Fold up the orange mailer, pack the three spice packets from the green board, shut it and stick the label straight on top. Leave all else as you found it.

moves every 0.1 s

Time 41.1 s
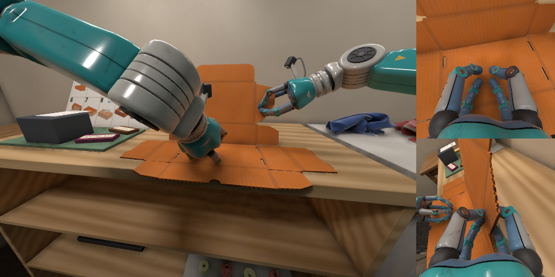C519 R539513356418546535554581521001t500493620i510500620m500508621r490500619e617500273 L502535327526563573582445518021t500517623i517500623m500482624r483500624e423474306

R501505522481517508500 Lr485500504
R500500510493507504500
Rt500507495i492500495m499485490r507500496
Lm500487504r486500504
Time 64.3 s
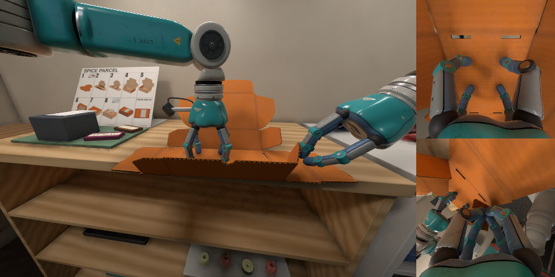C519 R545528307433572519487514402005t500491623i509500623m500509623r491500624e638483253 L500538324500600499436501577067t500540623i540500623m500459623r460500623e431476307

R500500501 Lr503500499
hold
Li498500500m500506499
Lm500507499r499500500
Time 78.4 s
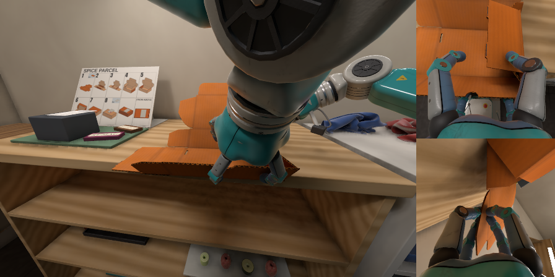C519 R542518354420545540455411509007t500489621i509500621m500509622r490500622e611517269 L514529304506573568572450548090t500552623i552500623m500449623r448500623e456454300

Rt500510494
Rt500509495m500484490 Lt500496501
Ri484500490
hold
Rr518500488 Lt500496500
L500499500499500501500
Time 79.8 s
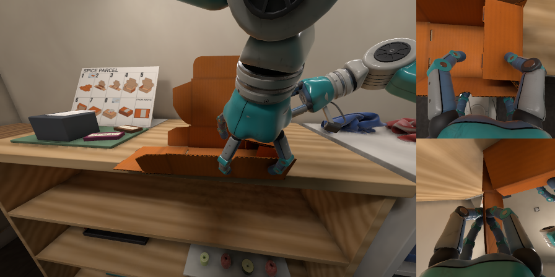C519 R541512343416545531446424463004t500490621i507500621m500508621r492500621e616516265 L518527308508585553572459556088t500550623i552500623m500449623r447500623e450455302

R498496482516487494500t500508495i487500491m500486492r516500490 L504497509494500499500r503500501
R498496483515488495500 L503497508494500499500
R498497488510492497500 L502499506495499499500r503500500
L502500506498499499500t500498501r503500500
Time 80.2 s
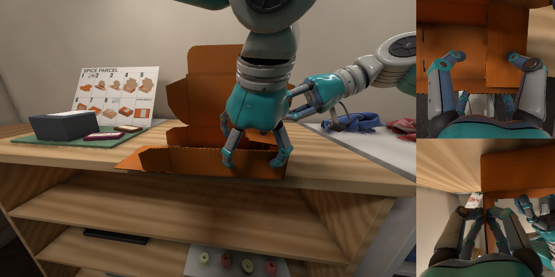C519 R541512336415545526449438440004t500490621i507500621m500508621r492500621e617517263 L519527311509588546572462559090t500552623i552500623m500449623r448500624e448456303

L502500504
R500498499 Lr502500500
hold
hold
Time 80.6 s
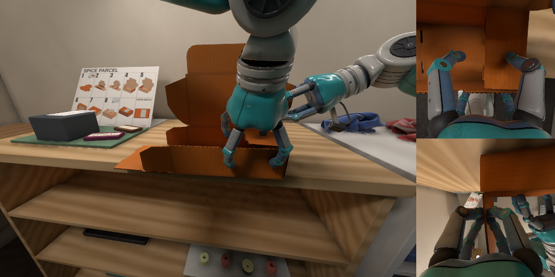C519 R541512336414545526449438440004t500490621i507500621m500508621r492500621e617517263 L520527312510589545572462559088t500551624i552500623m500449623r449500623e448456303

R500498504496500500500m499487492 L503500499497500497500
R501498508493500500500 L505501498495500494500
R500498506494500500500 L503503499495501494500
L501505499496501496500
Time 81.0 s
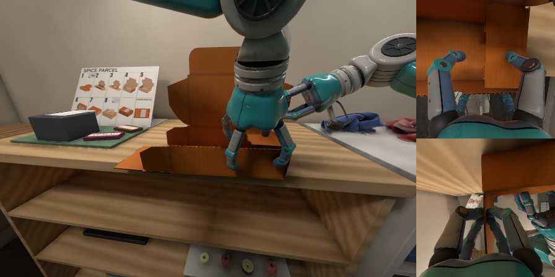C519 R541512338414546523450434444004t500490621i507500621m500508621r492500621e616515265 L521528312516590541569460560089t500552624i552500623m500449623r449500623e445459304

L501505499496500496500t500499500
Ri487499491m499487492r516499490 L502505500496500496500r500500499
Ri487499491m499487492r516499490 L501505500497501498500
Ri487499491m499487493r516499490 Lt500499500
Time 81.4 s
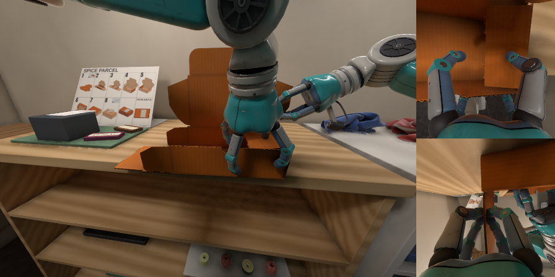C519 R541512338414546523449434444004t500490621i507500621m500508621r492500621e616515265 L521530312522590537567459562090t500552623i552500623m500449623r450500623e442461305

Ri487499491m499487493r516499490 L501502499
Ri487499491m499487493r516499490 Lr499500501
Rt500506497i490499494m499490495r512499493
Rt500502499i496500498m500497498r504500498
Rt500499500i501500500m500501500r499500500
Rt500498500i502500500m500502500r498500500
Rt500497500i503500500m500503500r497500500 Lt500498500
Rt500496500i504500500m500504500r496500500
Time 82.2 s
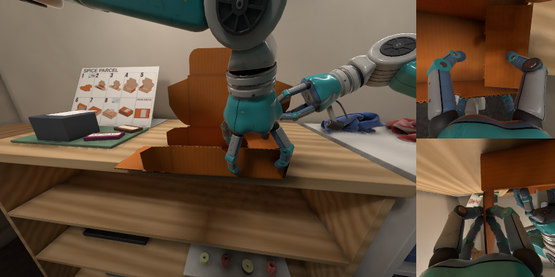C519 R541512338414546523449434444009t500487622i510500621m500510622r489500621e616515266 L522530312522590537567459561090t500552623i552500623m500449623r448500623e442461305

Rt500493501i508500501m500509501r492500501
Rt500493501i508500501m500509501r490500501
Ri507500501m500506501r494500501
Ri504500501m500503501r497500501 Lt500498501
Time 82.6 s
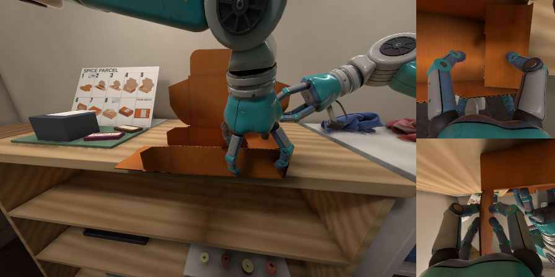C519 R541512338414546523449434444025t500480623i517500622m500518623r481500622e616515266 L522530312522590537567459562090t500552623i552500623m500449623r448500623e442461305

Rt500494501i507500501m500506501r495500501
R505500499t500488501i510500501m500510501r491500501
R508502498499499501500t500492500i506500500m500505500r495500500
R506504495497495506500t500490500i511500501m500511500r489500500
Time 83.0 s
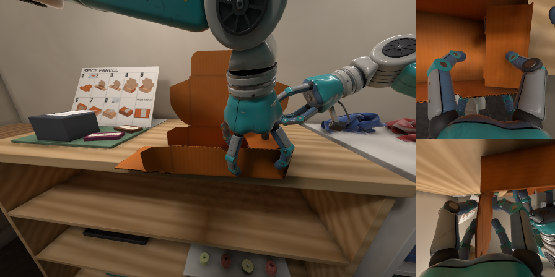C519 R543513338414546522450434444042t500470623i526500623m500526623r474500623e617515265 L522530312522590537567459561090t500552623i552500623m500449623r448500623e442461305

R502507493494491511500t500490500i514500500m500514500r486500500
R500509491492490513500r486500500
R499510491492490512500 Lt500497501
R496513493495493507500r497500500
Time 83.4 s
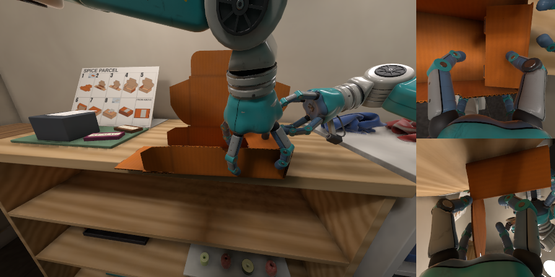C519 R543517334405532505470421446064t500461623i538500623m500538624r459500623e613520264 L522530312522590537567459561090t500552623i552500623m500449623r448500623e442461305

R492514496 Lt500497500
R492509498500500500500e493508498 Lt500497500
R494502499r503500499
L500504499498501501500
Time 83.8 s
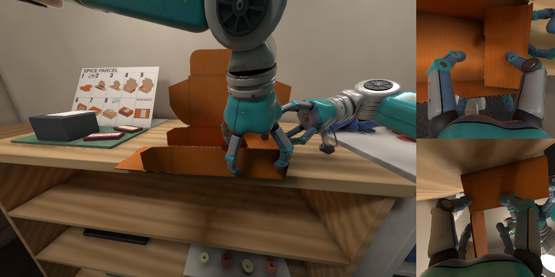C519 R540521333405530503473420447066t500460623i539500623m500539624r458500623e610523264 L521530312522590537567459562089t500551623i552500623m500449623r448500623e442461305

R496498499 L500506499497501502500
Rr503500500 L500505499
Rr503500500
Ri501500501 L500502499499501501500
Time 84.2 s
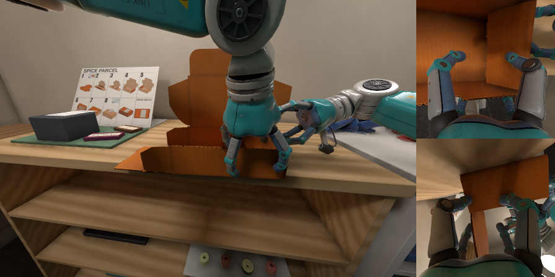C519 R540521333405530502473420447066t500460623i539500623m500539624r460500623e610523264 L521531312521591535568460562089t500551623i552500623m500449623r448500623e442462305

hold
Lt500498500
Ri501500501 L500502499498500502500
R499498497500499500500 L497506500493500505500
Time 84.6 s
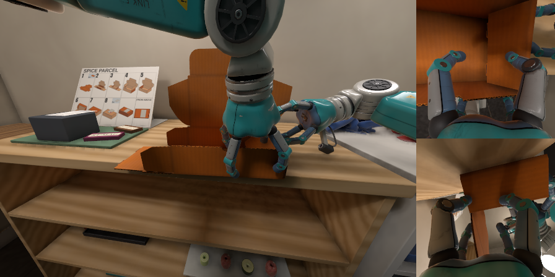C519 R540521333405530502473420447066t500460623i539500623m500539624r460500623e610523264 L521532312521592534568461562089t500551623i552500623m500449623r448500623e441463305

R500499496 L495512502488501509500t500498500
R501499498500499500500r502500501 L498515501487501509500
R501498499 L502514499490501507500e512508499
R499497499 L505507499494501503500t500501501
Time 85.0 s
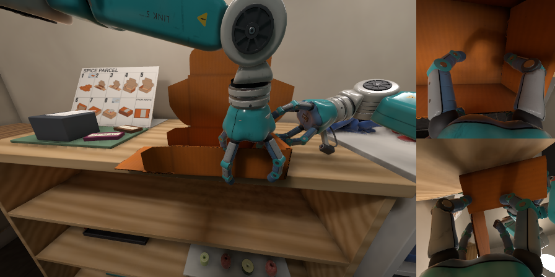C519 R540521332405530501474419447066t500460623i540500624m500539624r461500623e610523264 L520538312511598519572479566087t500549623i552500623m500449623r448500623e444466305

Rr502500500 L507501499498501499500t500502501
R498498499 L508498498499500495500t500503500
L509497498499500493500t500506500
R496499500i497500500r500500499 L510496498499501492500t500508500
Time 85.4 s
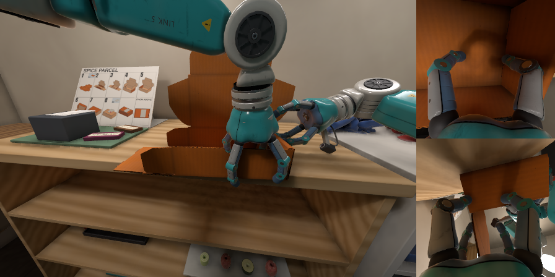C519 R540521332405531501474420447066t500460623i542500623m500539624r462500624e610523264 L522538312516597516570477567082t500544623i552500623m500449623r448500623e444467305

L510494498499502492500t500511500
R494499499i496500500 L511494497500502491500t500513500
Ri496500501 L511495497500502492500t500515500i499500500
Ri496500501 Lt500516499r500500499
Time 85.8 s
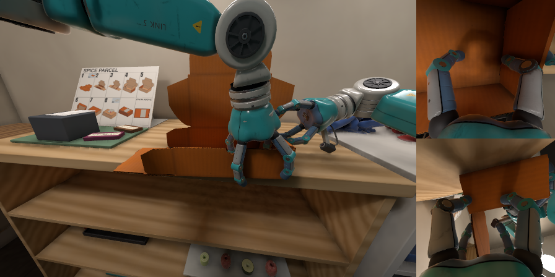C519 R540521332405531500474420447066t500460623i541500622m500539624r460500623e610523264 L525537312525595516568471567082t500545624i553500623m500449623r448500624e441469306

Ri496500501r501500500 L505497498500501497500t500516499
Lt500516498i497500500
Ri497500501 L503497499t500513498
hold
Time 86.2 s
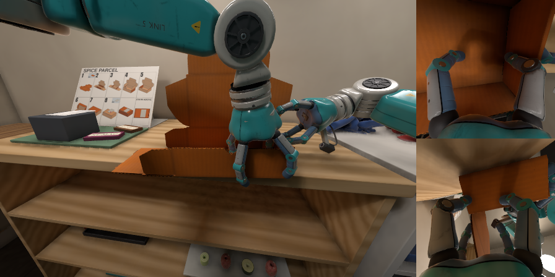C519 R540521332405531500474420447066t500460623i539500623m500539624r460500623e610523264 L526537312527595515567470568088t500550623i553500623m500449623r448500623e441469306

R495499499 L504496499500502497500t500514498r500500501
Rr502500500 L505496499500502495500i498500500
R494499499 L507496498500502495500
L507497498500502496500t500514498i498500501
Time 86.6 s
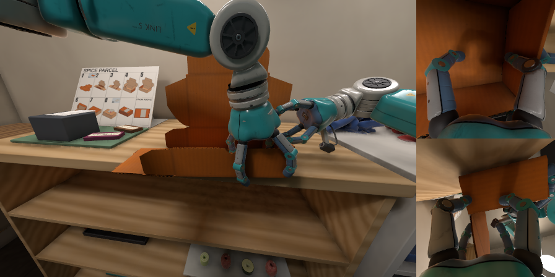C519 R540520332405531500474420447066t500460623i539500622m500539624r459500623e610523265 L526536312530594515566468568088t500550623i553500622m500449623r448500623e440470306

Rr503500500 L507498498i497500501
R494500499i499500502 L506500498500502499500t500515498
R495500499 L504501497500502501500
R495499499r504500500 L502501497500502502500t500516498i497500501
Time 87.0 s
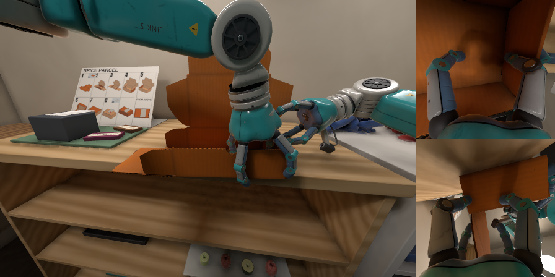C519 R540521333405531500474420446066t500460623i540500623m500539624r460500623e610523264 L526537312528595515567469568088t500550623i552500623m500449623r448500624e440470306

R495498499r503500500 L501501498500502503500t500516498
L500501499500501504500t500516498
R496498498 L500501500500501503500
L499501500501502503500t500513499
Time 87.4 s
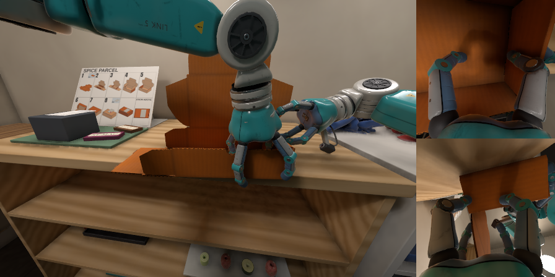C519 R540521333405531500474420446066t500460623i539500624m500539624r460500624e610523264 L525537312524596516569472567092t500555623i549500623m500449623r448500624e442469306

R497498499 L496499500501502503500t500512499
L494497500500501504500t500509499i502500501
R499498502 L492494500500500504500t500506499i502500500
R502498505r502500499 L491493500500500504500t500502500i502500500
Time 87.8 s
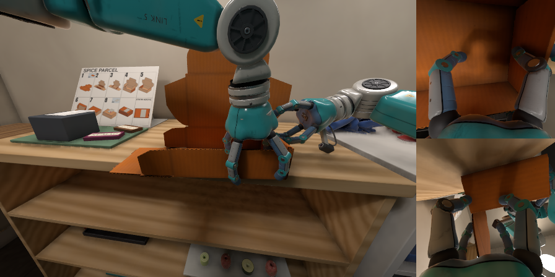C519 R540521333405530501474420447066t500460623i538500624m500539624r461500623e610523265 L522536312518597516571476566101t500563622i550500624m500449623r448500624e442467305

Ri500500499 L493495500500500503500t500496501
Ri501500499r500500499 L497497500t500490501i501500499
Rr499500500 Lt500490501
Lr501500499
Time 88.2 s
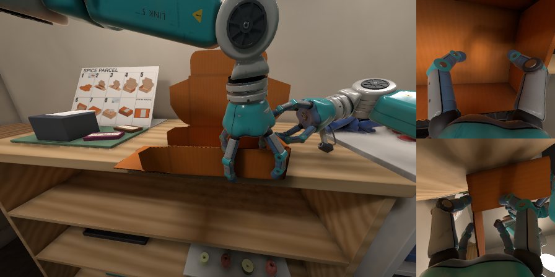C519 R540521334405530501474419447066t500460623i539500623m500539624r461500623e609522265 L521536312516597516571477566091t500554623i551500623m500449623r448500624e442466305

Lt500497500
R503499499i501500500 L499495500
R513499498 L495483500r501500500
R525497496 L490469499
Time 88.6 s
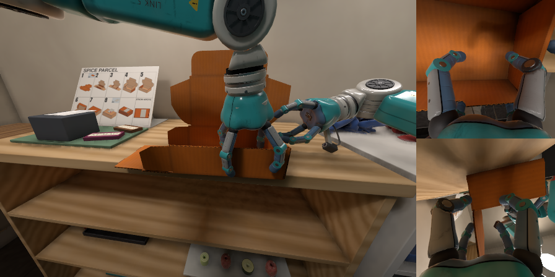C519 R544521334405530501474420447066t500460623i540500623m500539624r460500623e611522264 L519531312516597516571477566089t500552623i551500623m500449623r448500623e441464305

R532492491 L487461497
R531489486501500497500t500505500i495500500m500495500r505500500 L484462493500499500500t500496500i494500500m500505500
R515495477502499485500t500506499i491500498m500491498r508500499 L482474488500497498500
R495500471502498473500t500516495i477500493m500477493r522500494e520482494 L480487484499495495500t500496500m500505500
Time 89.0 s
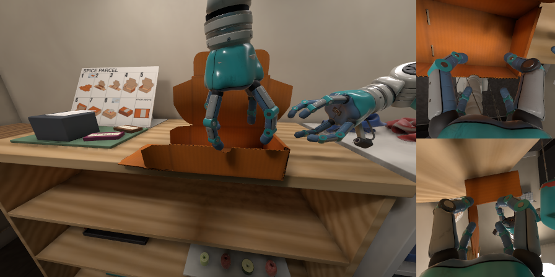C519 R553519326410545501462425445054t500465623i533500622m500533623r466500622e619518259 L512518309518597517568475569082t500548623i547500623m500453623r449500623e432456304

R480498475502498467500t500527489i464500483m500464483r536500484e511474509 L474494481498492493500i495500500m500505500
R471493483502497466500t500502501i499500502m500499502r502500502 L469497480497491492500t500498500i495500500m500505500
R463489491501497465500t500495504i506500505m500506505r494500505 L466502482497490491500t500497500i495500500m500505500e457501493
R456486497501497465500t500499503i502500504m500502504r498500504 L465506486497488490500t500496500i495500500m500505500
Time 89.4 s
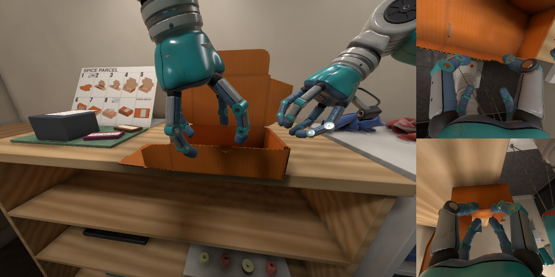C519 R541517320444583500433455441034t500474622i521500621m500521621r478500621e619504269 L499518301528594517554470578074t500545623i542500623m500458623r449500623e416455303

R449486503501497466500t500499501i502500502m500502502r499500501 L464511489496487489500t500495500i495500500m500505500
R446488507501497466500t500507498i490500497m500490497r511500496 L465514492495487488500t500495500i495500500m500505500
R447497508501496467500t500499501i504500502m500505502r496500502e425448540 L465517494494487488500t500495500i495500500m500505500
R455509508501497472500t500505499i494500498m500494498r506500498e432453525 L466518495493487487500t500495500i495500500m500505500
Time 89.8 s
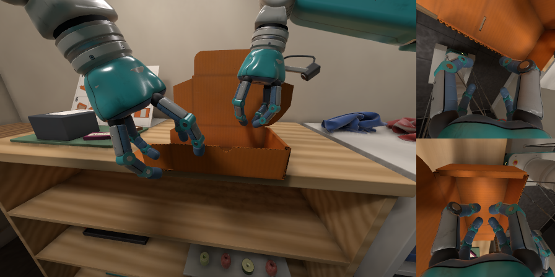C519 R519516323491600499423493437026t500478622i518500621m500518621r483500621e591484291 L484525298542589517531469590062t500539623i536500623m500463623r449500623e394463296

R476525504501499484500t500498502i507500503m500507503r493500503e461483510 L467518496492486486500t500495500i495500500m500505500
R493538500 L469518498492486486500t500495500i495500500m500505500
R501541499m500506502 L474515499492487488500t500495500i495500500m500505500
R501535499 L478511499493490490500t500495500i495500500m500505500
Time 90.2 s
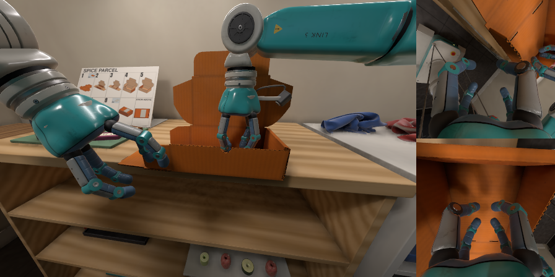C519 R516532324500600500422500437032t500477623i523500623m500522623r478500623e581484293 L471533297555582516507477597050t500533623i530500623m500469623r449500623e374470281

R500525499 L487505499496494494500t500495500i495500500m500505500
R500515499 Lt500495500i495500500m500505500
R500508499 Lt500495500i495500500m500505500
R500508499 Lt500495500i495500500m500505500
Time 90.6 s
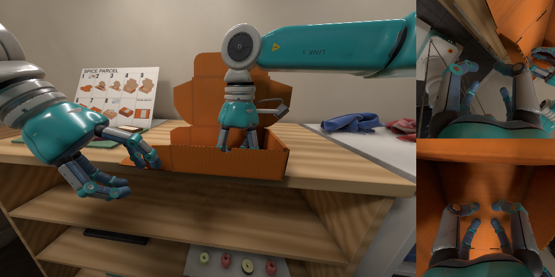C519 R516536324500600501422500437032t500477623i523500623m500523623r478500623e582487293 L469534297557580516503479598038t500527623i525500623m500475623r449500623e370471277

Rt500499501r498500501 Lt500495500i495500500m500506500
Rm500501501 Lt500495500i495500500m500506500
Lt500495500i495500500m500506500
Lt500495500i495500500m500506500
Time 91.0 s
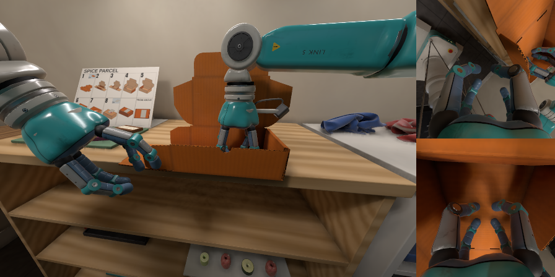C519 R516536324500600501422500437032t500477623i523500623m500523623r478500623e582487293 L469534297557580516503479598026t500520623i519500623m500481624r449500623e370471278

L500499501t500495500i495500500m500506500
Rt500498501r497500501 L500499502t500495500i495500500m500506500
Ri500500501 Lt500495500i495500500m500506499
Lt500495500i495500500m500506499
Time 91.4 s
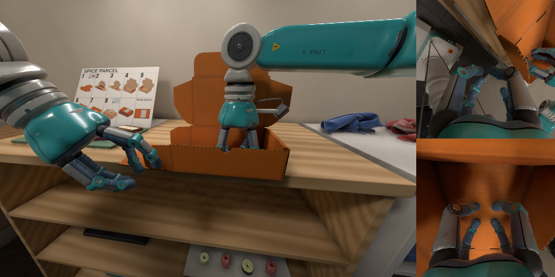C519 R516536324500600501422500437032t500477623i523500623m500523623r478500623e582487293 L469534298557580516503479598013t500514623i514500623m500488623r449500623e370471278

Rm500502501 Lt500495500i495500500
Rm500502502r497500502 Lt500498499i497500499m500502499r503500500
Rr496500502 Lt500490494i484500491m500515491r520500498
Ri501500502 Lt500499500i498500500m500501500r502500500
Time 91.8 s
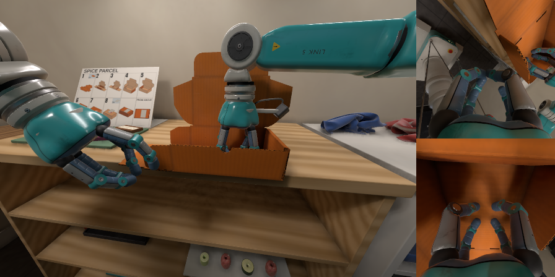C519 R515536324500600501422500437032t500477623i523500623m500523623r478500623e581487293 L470534298557580516503478598000t500507621i507500621m500494621r458500622e370471278

Lt500500501m500498502r505500500
Lt500501502r505500501
Rt500497502 Lr505500500
Rm500503501 Lr505500500
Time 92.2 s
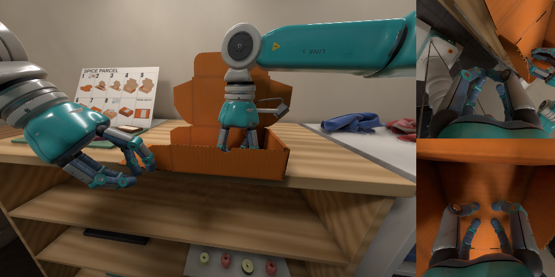C519 R516536324500600500422500437032t500477623i523500623m500522623r478500623e582487293 L470534298557580516503478598004t500509623i509500623m500491623r462500623e370471278

Rt500497501r495500501 L500499502r505500500
Ri501500501 L500498512500502500500r505500500
L499498523500505500500r505500500
Rr496500502 L499498528499504498500r505500500
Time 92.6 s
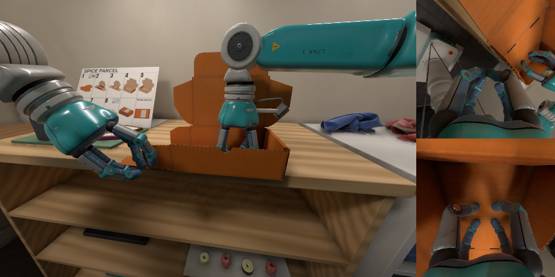C519 R515536324500600500422500437032t500477623i523500623m500523623r477500623e581487293 L469534304558580513507479597004t500509623i509500623m500491623r467500623e371471279

Rr496500502 L499498528498502497500r505500500
Rm500504501 L501497529498501495500r505500500e506501506
Rt500496501m500504502 L505497530498501494500r505500500e507505508
L510497528497501493500r505500500e510510511
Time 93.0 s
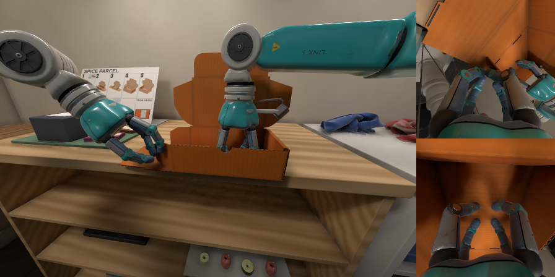C519 R516536324500600501422500437032t500477623i523500623m500523623r477500623e581487293 L471534316564576509507482598004t500509623i509500623m500491623r473500623e373472281

Ri502500501 L514498523496502493500r505500500e511513512
L517498519493503493500r504500500e514515514
L519499514490504494500r503500501
L521499508488505496500r503500501
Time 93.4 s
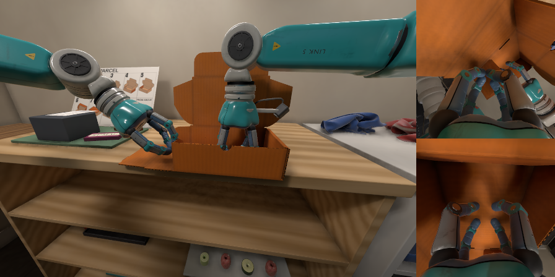C519 R516536324499600501422500437033t500476623i523500623m500523623r477500623e582487293 L479533323572570497511493599004t500509623i509500623m500491623r480500623e379478287

L523498503487505499500r503500501
Rm500505501 L522497498486506502500r504500501
L520496495485507504500r504500501
L515497494486506503500r504500500
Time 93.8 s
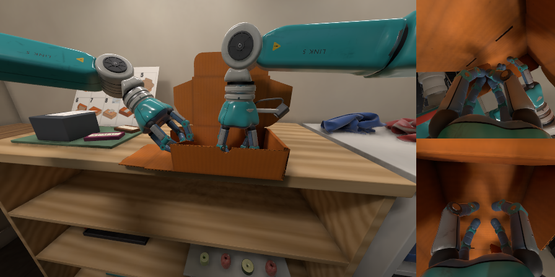C519 R515536324499600501422500437034t500476623i523500623m500523623r477500623e582487293 L487532322568569475520515597004t500509623i509500623m500491623r486500623e391482295

Rt500498502 L510498494488505502500r505500500
Rm500504502 L507498495490504501500t500498499i495500498m500504498r505500498
L506498495492503500500t500500501i499500500m500499500r504500500
L503499497495502500500t500501500m500498501
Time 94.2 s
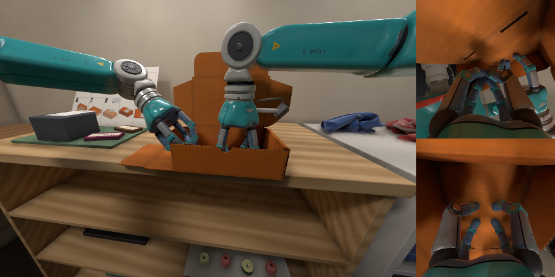C519 R515536324500600501422500437034t500477624i523500623m500524623r477500623e582487293 L490532319566565462525528593002t500509623i509500624m500493622r490500623e397484298

L500499499499500500500t500501500
L497499503506497500500
Rt500498501 L492500506513495500500m500498501
L485501508517493498500t500499500m500498501
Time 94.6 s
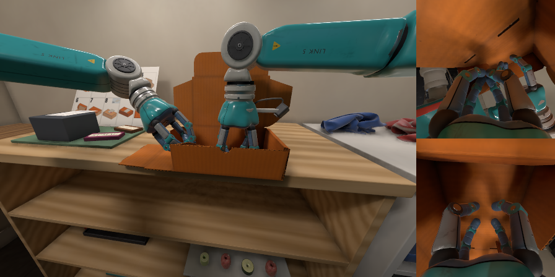C519 R515536324500600501422501437034t500477624i523500623m500524623r477500623e582487293 L488532321568569473521517596004t500509623i509500624m500492623r491500623e394483297

Rm500503502 L480501509517492495500
L475501506516493496500
L473500503514494499500
Rm500503501 L476497509508496499500m500501500
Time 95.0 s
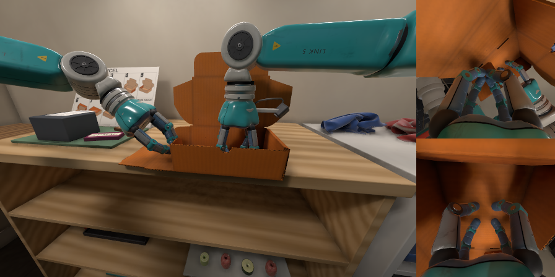C519 R515536324500600501422500437034t500477624i523500623m500524623r477500623e582487293 L477533324572569496511494599005t500509623i509500624m500490624r491500623e381480289

Rt500498500 L480494520501499498500
L481492532498501497500m500501499
Ri502500501 L480491539497502496500
L482492544497501496500
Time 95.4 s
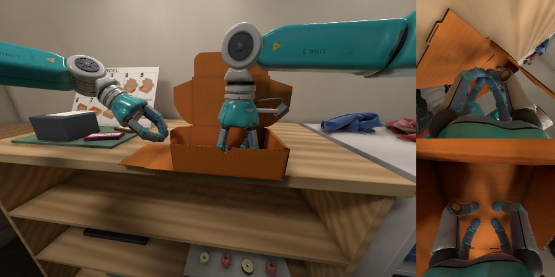C519 R515536324499600501422500437034t500476623i523500623m500524623r477500623e582487293 L469530338575565493512496599004t500509623i509500624m500491623r491500623e381483288

Rm500502502 L488495547497501496500
L500501545497501495500
L511507540497501495500
Rt500499501 L510506526
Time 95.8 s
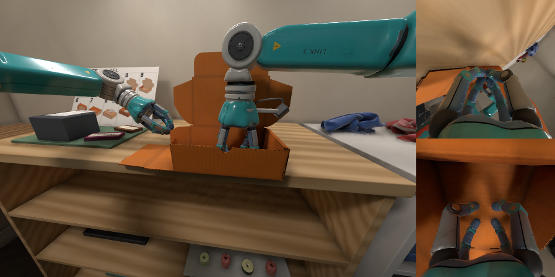C519 R515536324499600501422500437034t500476623i523500623m500524623r477500623e582487293 L470531356580559489514500599004t500509623i509500624m500491623r491500623e395489296

L504501510
Rm500502501
hold
L500500501500500500500
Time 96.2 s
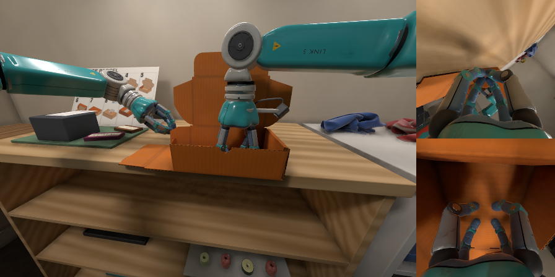C519 R515536324499600501422500437034t500476623i523500623m500524623r477500623e582487293 L470531357580560489514499599004t500509623i509500624m500491623r491500623e398489298

hold
L505501502
L514505504499500499500
L515507500
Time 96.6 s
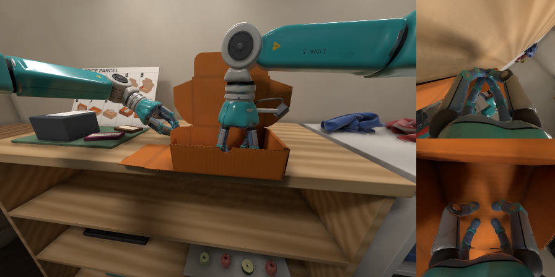C519 R515536324499600501422500437034t500476623i523500623m500524623r477500623e582487293 L474533358580559489514500599004t500509623i509500624m500491623r491500623e401490299

Rt500500501 L505504487
L496500475501500501500
Ri503500501m500501501 L497498469502499503500
L503497468502499504500
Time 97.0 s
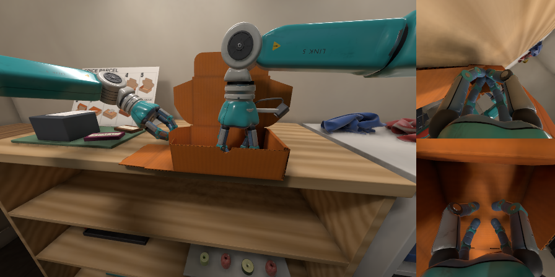C519 R515536324500600501422500437034t500476624i523500623m500524623r477500623e582487293 L474533347578561491513498599004t500509623i509500624m500492623r491500623e393490295

L508497471502499504500
Rt500499500r497500501 L513498477504498503500
Rt500500499 L516498481506497503500e492485497
L517498485509496504500
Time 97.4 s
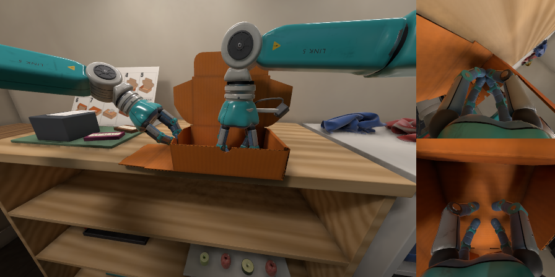C519 R515536324499600501422500437034t500476623i523500623m500524623r477500623e582487293 L480533337575566498510491599004t500509623i509500624m500491623r491500623e386484292

L520497490512495505500
Rt500500501 L521497493514494505500
L520497497515493506500
L518497500515493506500
